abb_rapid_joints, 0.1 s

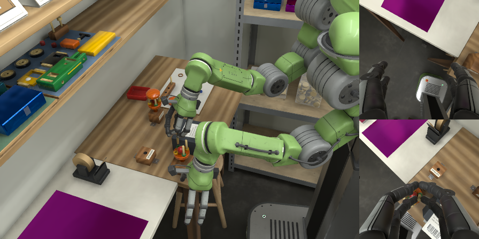R joints -34 -2 59 67 139 121 -131, 528 104 181, 35 25 -90, 55 -83 -1, 0, tips 18 -7 146, 18 7 146, -18 10 147, -18 -10 148. L joints 24 -41 84 77 133 133 -147, 431 343 151, 25 7 -97, 26 -96 0, 126, tips 18 74 147, 18 -74 147, -18 -74 147, -18 74 147. Torso joints 793. Base. Camera 304 907 979, 18 -73 -66, -98 -18 -7
T_ROB_R: MoveAbsJ [-33.8,-1.9,58.8,66.7,139.0,121.0,-130.9], vmax, fine, tool0;
T_ROB_R: g_MoveTo 0.0;
T_ROB_R: Set_thumb [18.4,-6.6,146.0];
T_ROB_R: Set_index [18.4,6.6,145.9];
T_ROB_R: Set_middle [-18.4,9.8,147.4];
T_ROB_R: Set_ring [-18.4,-9.7,147.6];
T_ROB_L: MoveAbsJ [23.9,-40.9,83.8,77.0,133.4,132.8,-146.7], vmax, fine, tool0;
T_ROB_L: g_MoveTo 126.1;
T_ROB_L: Set_thumb [18.4,74.0,146.6];
T_ROB_L: Set_index [18.4,-74.1,146.5];
T_ROB_L: Set_middle [-18.4,-74.1,146.5];
T_ROB_L: Set_ring [-18.4,74.1,146.5];
Set_torso [793.3];
Set_base [0.0,0.0,0.0];

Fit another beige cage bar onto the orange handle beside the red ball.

T_ROB_R: MoveAbsJ [-33.7,-2.2,58.3,67.1,139.5,120.3,-130.5], vmax, fine, tool0;
T_ROB_R: g_MoveTo 0.1;
T_ROB_R: Set_thumb [18.4,-4.5,145.2];
T_ROB_R: Set_index [18.4,3.7,145.0];
T_ROB_R: Set_middle [-18.4,2.0,144.8];
T_ROB_R: Set_ring [-18.4,-1.8,144.7];
T_ROB_L: MoveAbsJ [24.0,-40.9,83.8,76.9,133.4,132.8,-146.7], vmax, fine, tool0;
Set_base [0.1,0.0,0.0];
